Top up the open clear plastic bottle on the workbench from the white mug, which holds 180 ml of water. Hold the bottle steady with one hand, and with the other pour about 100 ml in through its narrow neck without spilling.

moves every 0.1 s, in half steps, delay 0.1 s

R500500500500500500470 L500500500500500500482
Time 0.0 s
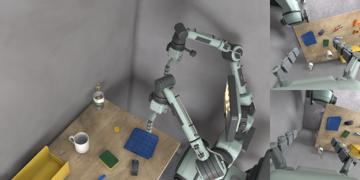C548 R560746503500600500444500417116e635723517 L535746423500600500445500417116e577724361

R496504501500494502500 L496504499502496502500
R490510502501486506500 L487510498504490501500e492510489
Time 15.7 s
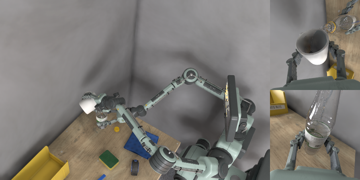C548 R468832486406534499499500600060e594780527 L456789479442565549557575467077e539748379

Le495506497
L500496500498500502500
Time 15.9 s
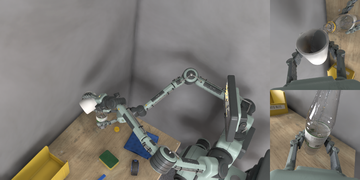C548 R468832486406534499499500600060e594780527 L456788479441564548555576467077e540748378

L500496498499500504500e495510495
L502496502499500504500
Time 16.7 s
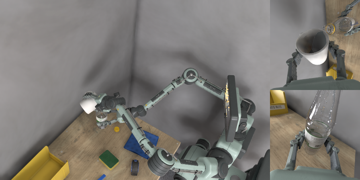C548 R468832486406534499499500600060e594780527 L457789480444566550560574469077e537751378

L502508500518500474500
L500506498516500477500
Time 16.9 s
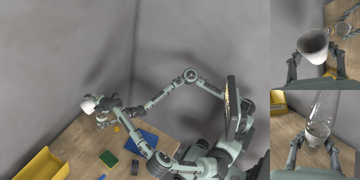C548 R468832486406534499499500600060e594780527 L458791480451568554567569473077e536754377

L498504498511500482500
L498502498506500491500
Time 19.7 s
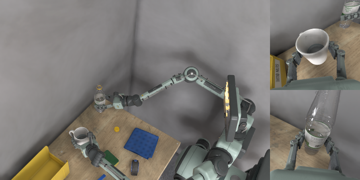C548 R464831516408534520522501598060e595779530 L445829451454547576585499552077e536783350

R500508510 L501530496
L502516498
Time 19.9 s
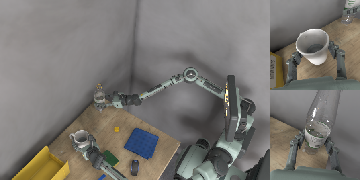C548 R463832519409534522524501597060e595781530 L445835450453547575585500553077e536785350

R500502502 L500508500
L500504500
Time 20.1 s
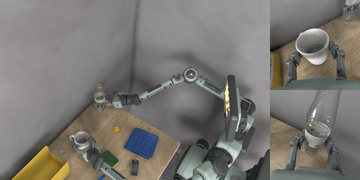C548 R463832519409534522523501597060e595781530 L445837450453547575585500553077e536786350

hold
hold
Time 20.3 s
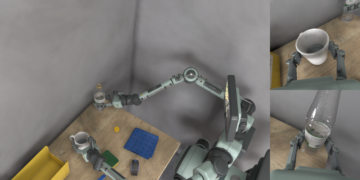C548 R463832519409534522523501597060e595781530 L445837450453547575585500553077e536786350

hold
hold
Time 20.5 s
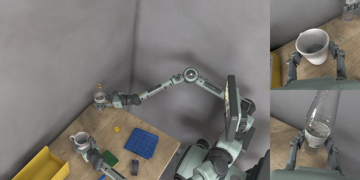C548 R463832519409534522523501597060e595781530 L445837450453547575585500553077e536786350

hold
hold
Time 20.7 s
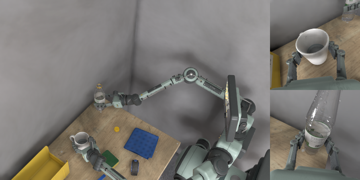C548 R463832519409534522523501597060e595781530 L445837450453547575585500553077e536786350

hold
hold
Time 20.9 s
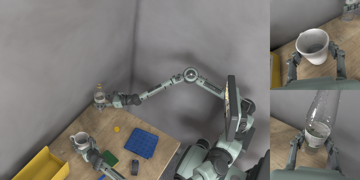C548 R463832519409534522523501597060e595781530 L445837450453547575585500553077e536786350

hold
hold
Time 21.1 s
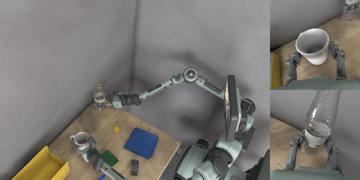C548 R463832519409534522523501597060e595781530 L445837450453547575585500553077e536786350

hold
hold
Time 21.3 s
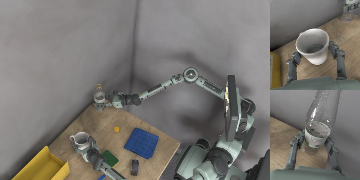C548 R463832519409534522523501597060e595781530 L445837450453547575585500553077e536786350

hold
hold
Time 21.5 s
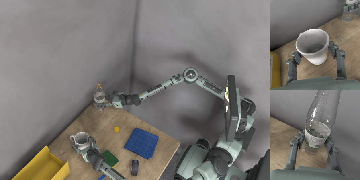C548 R463832519409534522523501597060e595781530 L445837450453547575585500553077e536786350

hold
hold
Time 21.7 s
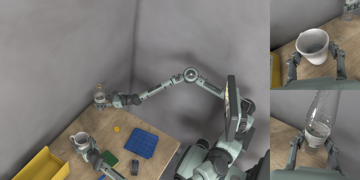C548 R463832519409534522523501597060e595781530 L445837450453547575585500553077e536786350

hold
hold
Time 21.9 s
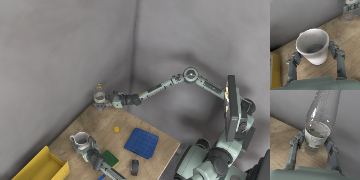C548 R463832519409534522523501597060e595781530 L445837450453547575585500553077e536786350

hold
R500502500500500500540 L500500502500498500539
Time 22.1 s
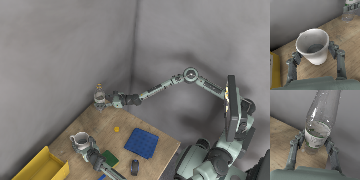C548 R463832519409534522523501597060e595781530 L445837450453547575585500553077e536786350

R500502500500500500540
R500502500500500500540
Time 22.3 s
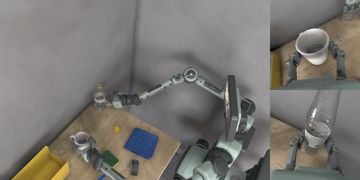C548 R463832519409534522523501597060e595781530 L445837450453547575584500554077e536786350

R500502500500500500540
R500502500500500500540 L500500500
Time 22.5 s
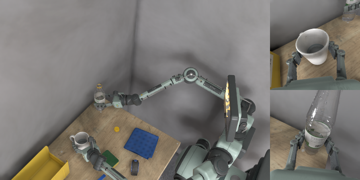C548 R463832519409534522524501597060e595781530 L445837450452547574584500554077e536785350

R500500500500500500540
R500498500500500500538
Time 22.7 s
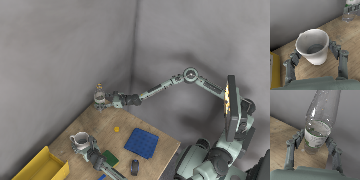C548 R463833520409534522524501597078e595781530 L445837450452547574584500554092e536785350

hold
hold
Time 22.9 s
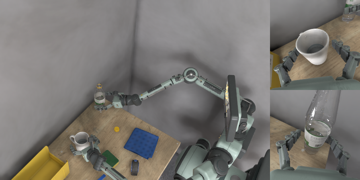C548 R463833520409534522524501597101e595781530 L445837450452547574584500554116e536785350

hold
hold
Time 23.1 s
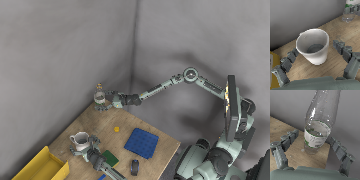C548 R463833520409534522524501597114e595781530 L445837450452547574584500554116e536785350

hold
R502500500 L502498498
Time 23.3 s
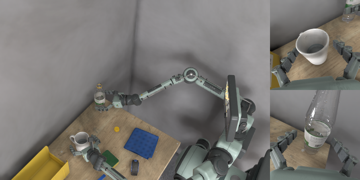C548 R463832520409534522524501597116e595781530 L445837450452547574584500554116e536785350

R509498496 L506494491
R519492494 L514484477
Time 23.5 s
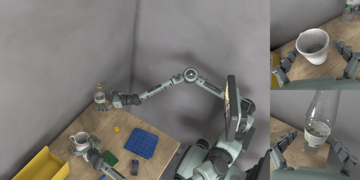C548 R463833519409534522524501597116e595781530 L445837450452547574584500554116e536785350

R535486491 L525472461
R549482489500502500500 L533460449
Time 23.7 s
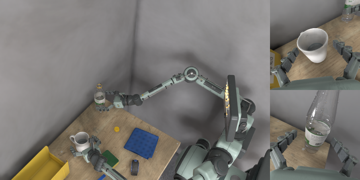C548 R465832519409534522523501597116e596780532 L447836447452547574584500554116e538785348

R556476486500504500500 L536454444
R562476484500506498500 L536448442
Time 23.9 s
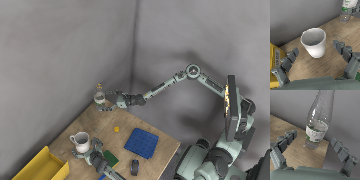C548 R471830518409534522524501597116e599777535 L450831442452547574584500554116e542784342

R562476484500508498500e525460514 L535442445
R557480487500510500500e522464508 L532442451
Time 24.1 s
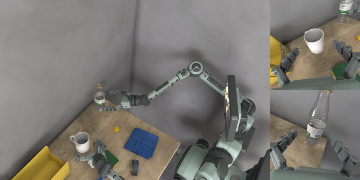C548 R477827516409534524526501597116e603773538 L454826435452546574584500554116e548785335

R545484490500510500500 L524448463
R533490494500508500500 L517458472
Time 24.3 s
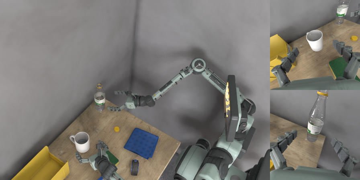C548 R484825515410534527529501596116e605769539 L458819430452546574584500554116e553789330

R522492496 L511470482
R514496497500502498500 L506484491
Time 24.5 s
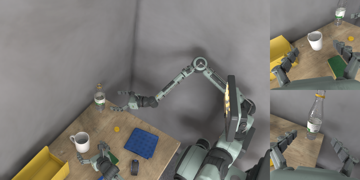C548 R488823514411534530532501595116e606767539 L460814427452547574584500554116e555792328

R506498499500502498500 L502492498
hold
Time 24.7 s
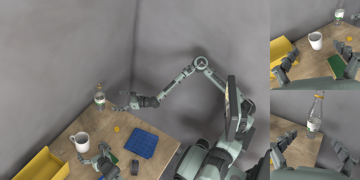C548 R489823513411534531533501594116e607766540 L461812426452547574584500554116e556793327

hold
hold
